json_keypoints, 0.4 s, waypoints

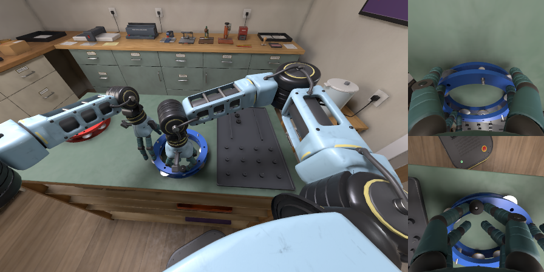R 378 -78 56, 0 0 -100, 42 91 0, 21, tips 18 -17 132, 19 20 131, -19 17 131, -19 -17 131. L 517 -13 48, -13 -17 -98, 79 -61 0, 112, tips 19 66 131, 19 -66 131, -19 -66 131, -19 66 132. Base. Head -26 49. Camera 120 -35 496, 59 -29 -76, -44 -90 0
{"right": {"points": [377.8, -77.9, 175.9, 369.3, -96.5, 55.9, 386.5, -59.4, 55.9], "thumb": [18.2, -17.3, 131.7], "index": [18.6, 19.7, 131.4], "middle": [-18.6, 17.0, 131.0], "ring": [-18.6, -17.1, 131.0]}, "left": {"points": [532.4, 7.5, 164.9, 569.4, -53.0, 47.8, 465.0, 27.3, 47.4], "thumb": [18.6, 66.1, 131.0], "index": [18.6, -66.1, 131.0], "middle": [-18.6, -66.0, 131.3], "ring": [-18.6, 66.0, 131.5]}, "base": [0.0, 0.0, 0.000], "head": [-0.460, 0.856]}

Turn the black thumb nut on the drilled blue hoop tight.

{"right": {"points": [378.6, -79.5, 175.5, 372.8, -89.6, 55.5, 384.4, -69.5, 55.5], "thumb": [18.2, 0.6, 124.2], "index": [18.6, -5.0, 120.7], "middle": [-18.6, -6.4, 120.4], "ring": [-18.6, 6.3, 120.4]}, "left": {"points": [532.2, 6.3, 154.6, 570.2, -52.6, 37.1, 465.6, 27.4, 36.9], "middle": [-18.6, -57.1, 134.5], "ring": [-18.6, 61.0, 132.5]}}
